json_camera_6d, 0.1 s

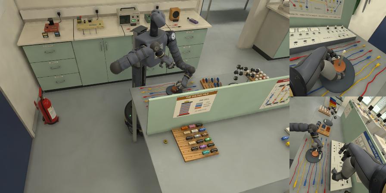R 175 -226 1511, -2 63 77, 99 12 -7, 40, tips 15 9 116, 15 85 117, 7 43 74, -10 40 66, -22 39 60. L 284 -82 1793, -74 50 45, -4 -70 71, 38, tips 15 -11 124, 15 -83 125, 6 -44 71, -10 -41 61, -22 -40 55. Base. Camera 1238, 3 -71 -70
{"right": {"position": [0.175, -0.226, 1.511], "rotation": [0.137, -0.766, 0.628, 0.990, 0.117, -0.073], "gripper": 0.040, "thumb": [0.015, 0.009, 0.116], "index": [0.015, 0.085, 0.117], "middle": [0.007, 0.043, 0.074], "ring": [-0.010, 0.040, 0.066], "little": [-0.022, 0.039, 0.060]}, "left": {"position": [0.284, -0.082, 1.793], "rotation": [-0.671, -0.509, -0.538, -0.041, -0.700, 0.713], "gripper": 0.038, "thumb": [0.015, -0.011, 0.124], "index": [0.015, -0.083, 0.125], "middle": [0.006, -0.044, 0.071], "ring": [-0.010, -0.041, 0.061], "little": [-0.022, -0.040, 0.055]}, "base": [0.000, 0.000, 0.000]}

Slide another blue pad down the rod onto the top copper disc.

{"right": {"position": [0.175, -0.226, 1.511], "rotation": [0.137, -0.766, 0.629, 0.990, 0.117, -0.073], "gripper": 0.040, "thumb": [0.015, 0.009, 0.116], "index": [0.015, 0.086, 0.117], "middle": [0.007, 0.043, 0.075], "ring": [-0.010, 0.040, 0.066], "little": [-0.021, 0.039, 0.059]}, "left": {"position": [0.285, -0.101, 1.773], "rotation": [-0.672, -0.510, -0.538, -0.041, -0.699, 0.714], "gripper": 0.038, "thumb": [0.015, -0.011, 0.124], "index": [0.015, -0.082, 0.125], "middle": [0.006, -0.044, 0.074], "ring": [-0.010, -0.041, 0.062], "little": [-0.022, -0.040, 0.056]}, "base": [0.000, 0.000, 0.000]}
